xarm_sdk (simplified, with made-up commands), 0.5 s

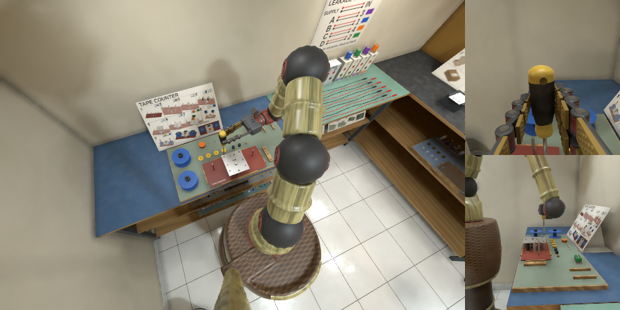R 469 -31 1049, 1 99 -11, 100 -1 -1, 32. Camera 37 156 1728, 43 -23 -87, -47 -88 0
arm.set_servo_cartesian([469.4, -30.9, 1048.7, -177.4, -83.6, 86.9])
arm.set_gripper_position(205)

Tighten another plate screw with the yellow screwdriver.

arm.set_servo_cartesian([462.8, -28.5, 1045.0, -177.3, -83.5, 86.6])
arm.set_gripper_position(0)
